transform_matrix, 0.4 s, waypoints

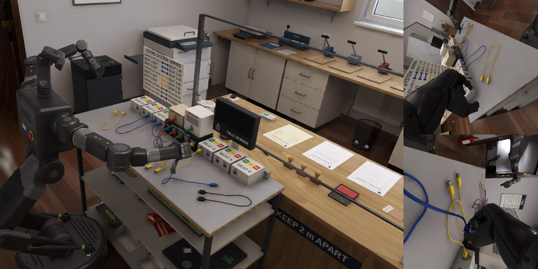R 484 -466 940, 68 23 -70, -31 95 0, 2, tips 16 34 124, 18 57 126, 6 45 63, -10 43 56, -22 42 51. L 502 399 1074, 35 0 -94, 0 100 0, 20, tips 15 -22 124, 15 -71 126, 7 -43 74, -10 -40 66, -21 -39 59. Base. Camera -505 -1617 1941, 61 62 -49, 74 -66 9
right matrix: -0.660 -0.315 0.682 0.484 -0.219 0.949 0.226 -0.466 -0.719 0.000 -0.695 0.940; gripper: 0.002; thumb: 0.016 0.034 0.124; index: 0.018 0.057 0.126; middle: 0.006 0.045 0.063; ring: -0.010 0.043 0.056; little: -0.022 0.042 0.051
left matrix: -0.938 -0.001 0.346 0.502 -0.001 1.000 0.000 0.399 -0.346 0.000 -0.938 1.074; gripper: 0.020; thumb: 0.015 -0.022 0.124; index: 0.015 -0.071 0.126; middle: 0.007 -0.043 0.074; ring: -0.010 -0.040 0.066; little: -0.021 -0.039 0.059
base: 0.000 0.000 0.000

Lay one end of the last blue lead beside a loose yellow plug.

right matrix: -0.474 -0.731 0.491 0.429 -0.511 0.682 0.522 -0.366 -0.717 -0.003 -0.697 0.934; gripper: 0.000; thumb: 0.020 0.057 0.115; index: 0.020 0.036 0.116
left matrix: -0.938 -0.001 0.346 0.502 -0.001 1.000 0.001 0.399 -0.346 0.001 -0.938 1.074; thumb: 0.015 -0.023 0.124
